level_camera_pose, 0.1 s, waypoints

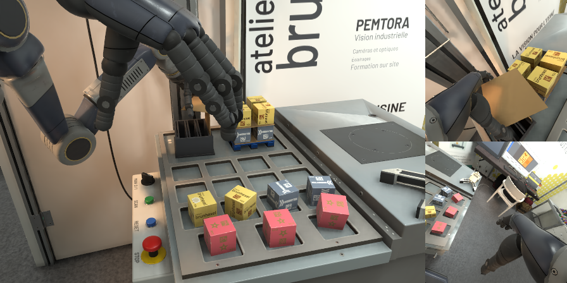R -48 117 287, 0 100 0, 100 0 -4, 96, tips 15 -12 123, 21 106 124, 4 106 125, -13 107 122, -28 104 102. L -49 329 893, 21 98 -5, -24 0 -97, 96, tips 15 23 116, 21 -117 117, 4 -119 117, -13 -119 114, -28 -115 94. Base. Camera 1157, -1 44 90, 100 2 0
R488529322500600500600500496096t500500500i500500500m500500500r500500500l500500500 L488582473521598495476500403096t500500500i500500500m500500500r500500500l500500500 B500500500

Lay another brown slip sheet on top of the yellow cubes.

L488583473522597494476500403096t500493505i500509506m500510508r500505504l500504503 B499500500
